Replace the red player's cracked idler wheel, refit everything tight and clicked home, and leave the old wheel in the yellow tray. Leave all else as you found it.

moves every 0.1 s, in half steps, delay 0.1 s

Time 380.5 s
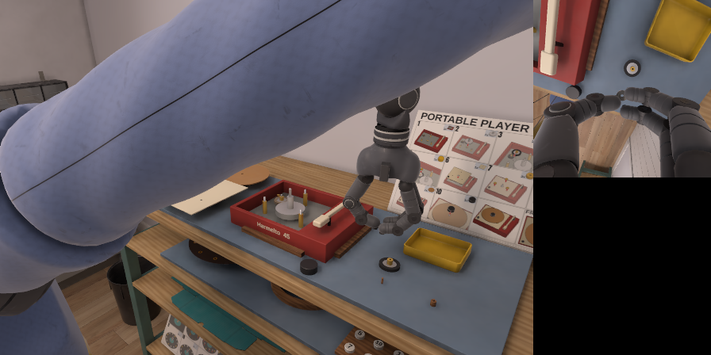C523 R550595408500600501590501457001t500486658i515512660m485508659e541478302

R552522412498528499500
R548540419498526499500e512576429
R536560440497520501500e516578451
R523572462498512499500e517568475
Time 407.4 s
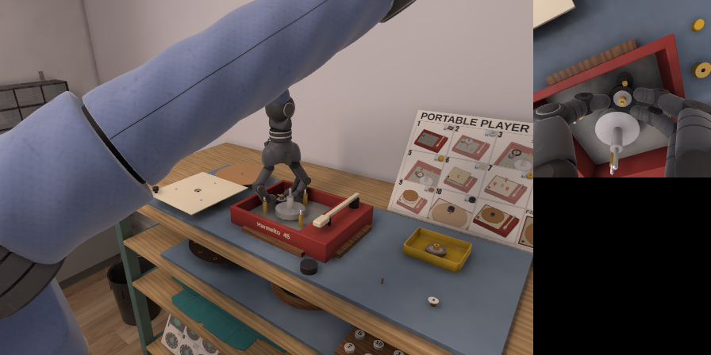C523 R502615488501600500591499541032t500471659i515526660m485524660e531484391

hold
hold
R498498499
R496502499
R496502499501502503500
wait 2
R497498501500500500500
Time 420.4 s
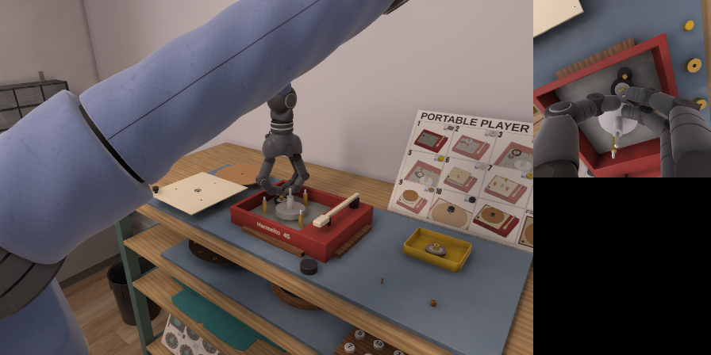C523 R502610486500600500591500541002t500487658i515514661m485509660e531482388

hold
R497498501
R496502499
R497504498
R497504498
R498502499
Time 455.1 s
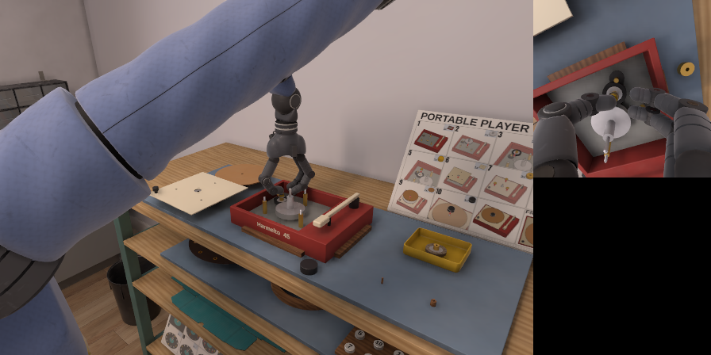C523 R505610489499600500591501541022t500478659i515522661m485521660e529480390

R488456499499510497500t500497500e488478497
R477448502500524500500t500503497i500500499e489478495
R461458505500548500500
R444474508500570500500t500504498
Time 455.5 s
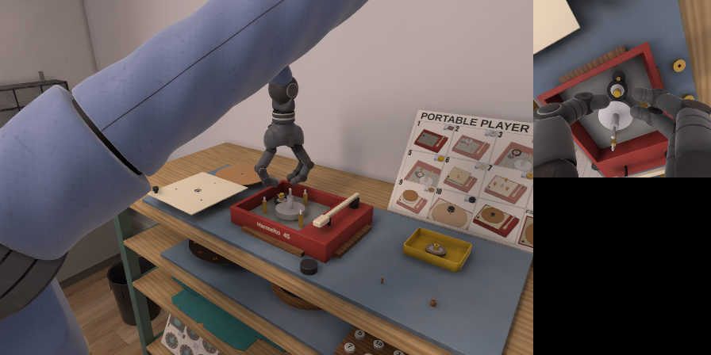C523 R503603490500600500595500533031t500471661i515524661m485524660e527475389

R436488510498582499500t500502499
R434496511498586499500
R433498510500586500500
R431498509500586500500e497524529
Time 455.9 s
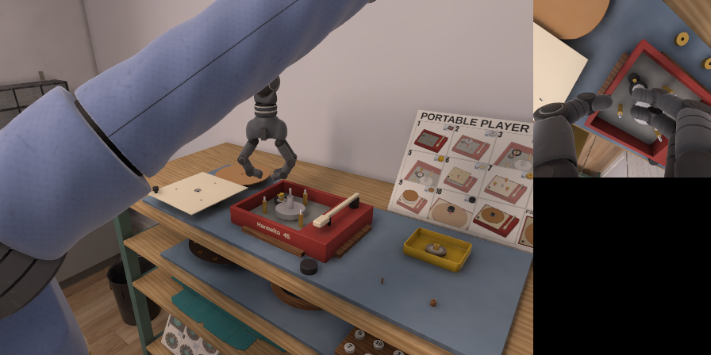C523 R490599491500600500597500476027t500474659i515524660m485524660e526478393

R434498509499584502500e493522532
R434498509500584500500
R433498510500586500500
R434498509500586500500
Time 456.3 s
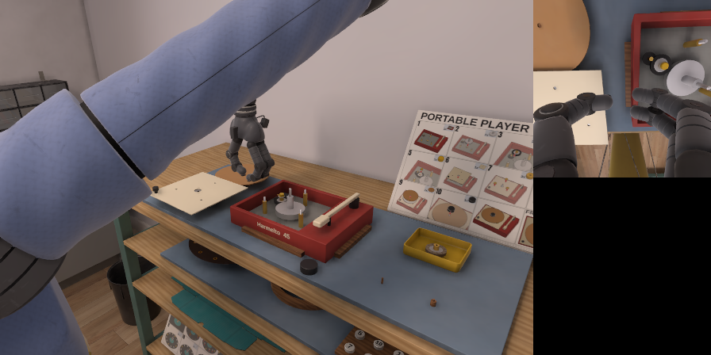C523 R476599493500600500564500423027t500474659i515524660m485524660e525483399

R434498509499586502500
R434500509499584502500e484522538
R433498510500584500500
R433498510498586499500
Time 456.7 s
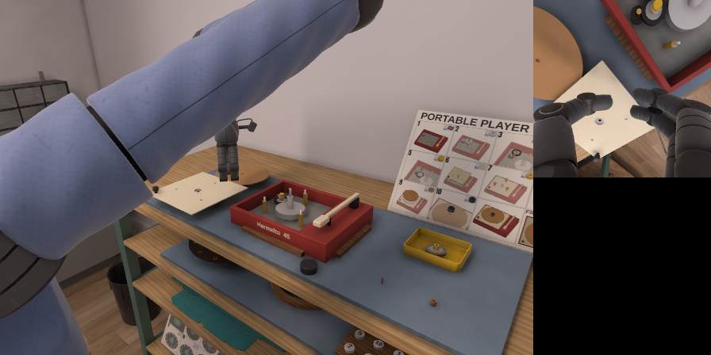C523 R462599495500600500505500400027t500474659i515524660m485524660e522488407

R434498509498586499500
R433498510500586500500
R434498509500584500500e477518538
R437498508500582500500e464486531
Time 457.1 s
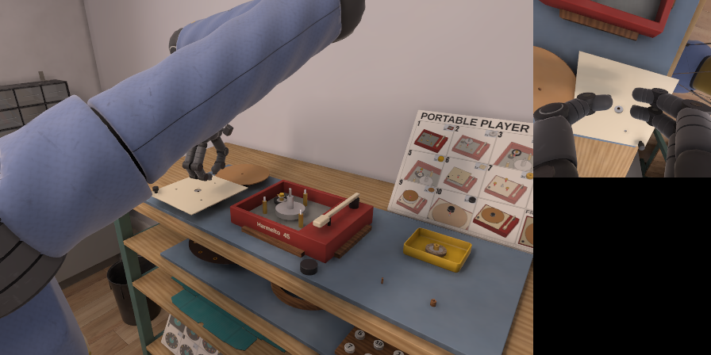C523 R448599497500600500444500417027t500474659i515524660m485524660e517492416

R438496509500580500500e462480528
R436498510500580500500e469504532
R436500510500582500500e474524538
R436500510500584500500e470518538
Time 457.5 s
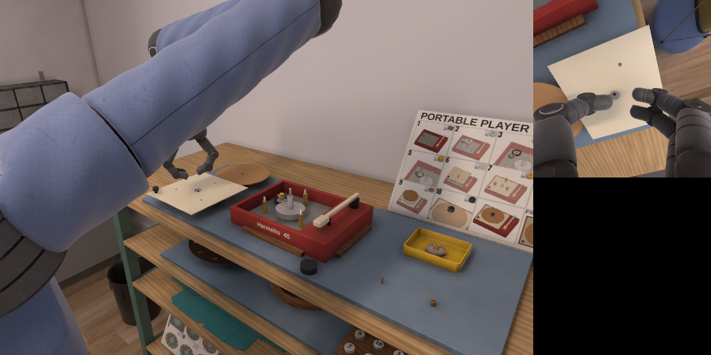C523 R435599499500600500407500464027t500474659i515524660m485524660e509490423

R437498508500582500500e460490531
R434498509500584500500e458492530
R431498509500586500500e462510535
R432508507500584500500e454496532
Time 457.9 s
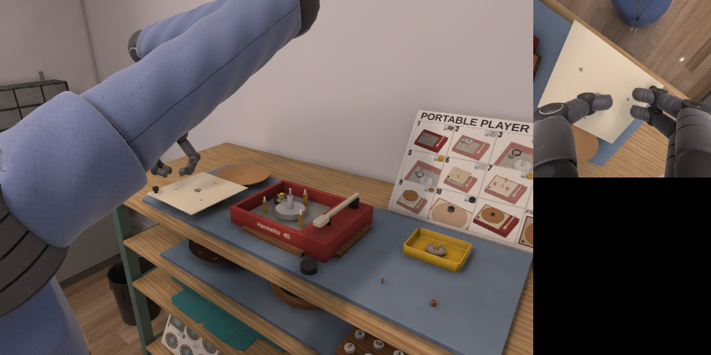C523 R421599501501600500403501525027t500474659i515524660m485524660e501490430

R438516509500580500500e439454519
R452528506500560500500e444448511
R472536503502536501500e468484512
R487528501502516501500e494508508
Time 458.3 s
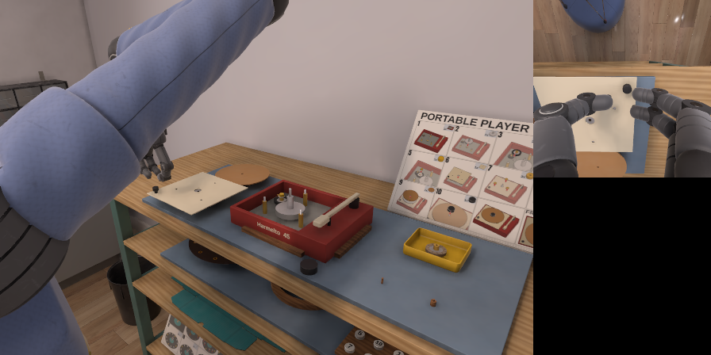C523 R409603503501600500432501573027t500474659i515524660m485524660e488484435

hold
hold
hold
R498510499500502500500
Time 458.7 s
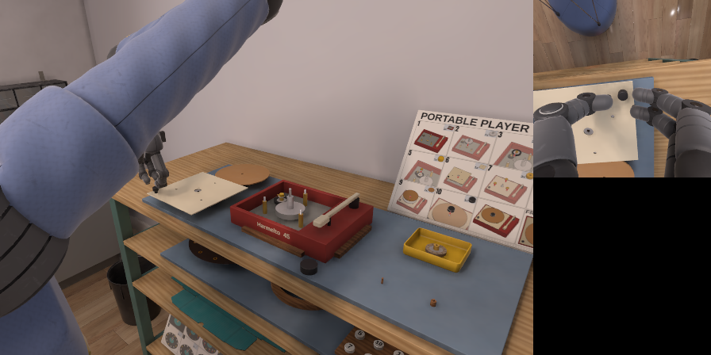C523 R408607503500600500437500578027t500474659i515524660m485524660e487484437

R499522497
R500526500
R500522500
R498518499
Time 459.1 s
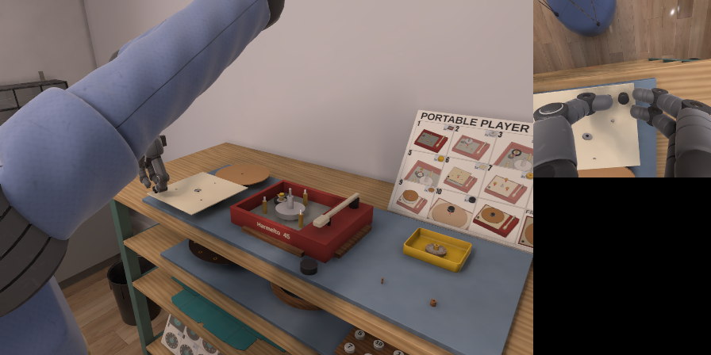C523 R408611503500600500438500578027t500474659i515524660m485524660e487487438

R498512499
R498506499
hold
Rm500501500
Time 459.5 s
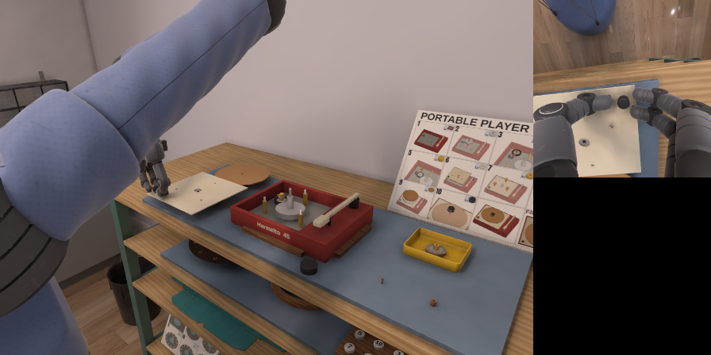C523 R408614503500600500438500578027t500475659i515524660m485524660e488489439

hold
Rt500504500i500496500m500496500
Rt500505500
Ri500496500
Rt500503500i500496500m500496500
Rt500503500i500496500m500496500
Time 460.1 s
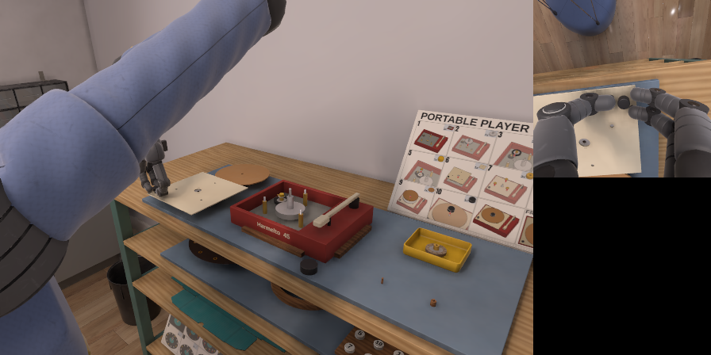C523 R408614503500600500438500578019t500479658i515520660m485520660e488489439

Ri500496500m500496500
Rt500503500i500496500m500496500
Rt500503501i500496501m500496501
Rt500503501i500496501m500496501
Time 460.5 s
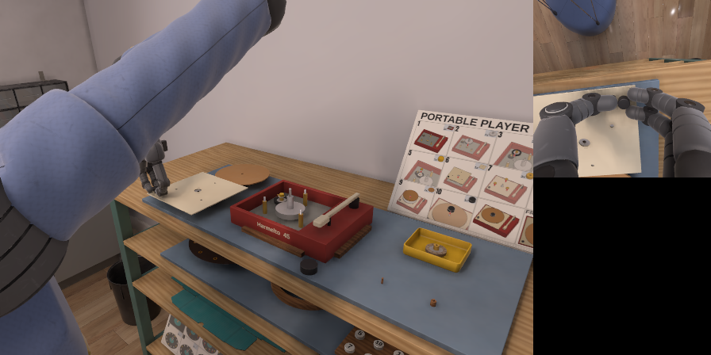C523 R408614503500600500438500578012t500482658i515516659m485516659e488489439

Rt500499500i500501500m500496500
Rm500495500
Rm500495500
Rt500499500m500495500
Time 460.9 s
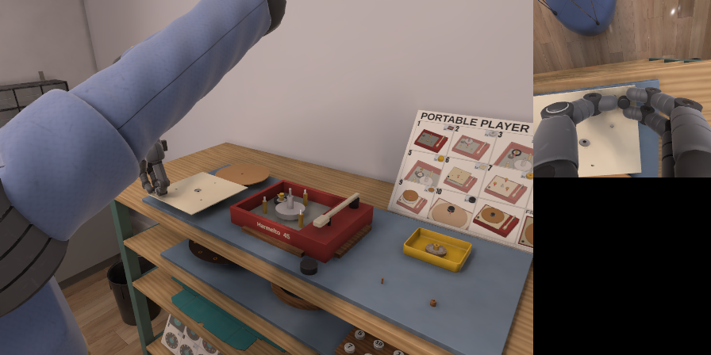C523 R408614503500600500438500578009t500482658i515515660m485511660e488489439

Rt500505498i500496499m500498499
Rt500510496i500492497m500496497
Rt500513493i500490495m500494495
Rt500509495i500493496m500495496
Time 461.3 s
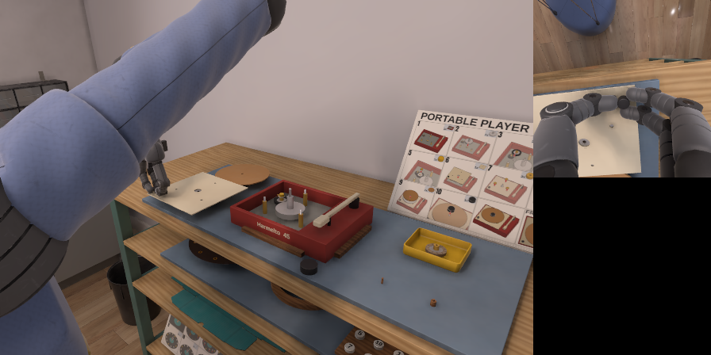C523 R408614503500600500438500578005t500484658i515514659m485508659e488489439

Rt500509495i500491496m500494497
Rm500496499
hold
Rt500509495i500490496
Rt500508497i500491497m500499501
